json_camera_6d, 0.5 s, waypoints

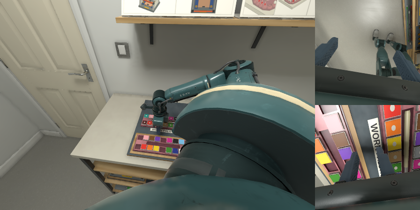R 8 129 659, -1 75 66, 14 -65 75, 35. L -466 282 33, 0 75 66, 62 -52 59, 110. Base. Head -52 41. Camera 591, 0 -75 -66
{"right": {"position": [0.008, 0.129, 0.659], "rotation": [-0.990, -0.095, 0.099, 0.137, -0.651, 0.747], "gripper": 0.035}, "left": {"position": [-0.466, 0.282, 0.033], "rotation": [-0.785, -0.410, 0.464, 0.619, -0.518, 0.590], "gripper": 0.110}, "base": [0.000, 0.000, 0.000], "head": [-0.902, 0.721]}

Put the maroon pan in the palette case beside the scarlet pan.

{"right": {"position": [0.190, 0.065, 0.734], "rotation": [-0.992, -0.091, 0.092, 0.129, -0.656, 0.744], "gripper": 0.035}, "left": {"position": [-0.466, 0.282, 0.033], "rotation": [-0.785, -0.410, 0.463, 0.619, -0.518, 0.590], "gripper": 0.110}, "base": [0.000, 0.000, 0.000], "head": [-0.901, 0.721]}
